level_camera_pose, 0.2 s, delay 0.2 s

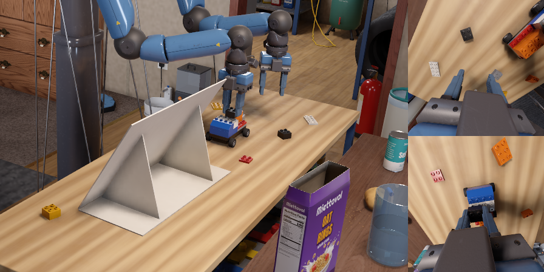R 138 723 1893, 0 100 0, -88 0 48, 31. L 269 702 2039, 0 100 0, -100 0 -3, 54. Base. Camera 1687, 3 39 92, 100 -7 0
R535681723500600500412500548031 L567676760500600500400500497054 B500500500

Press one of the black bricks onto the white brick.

R535681724500600500412500548000
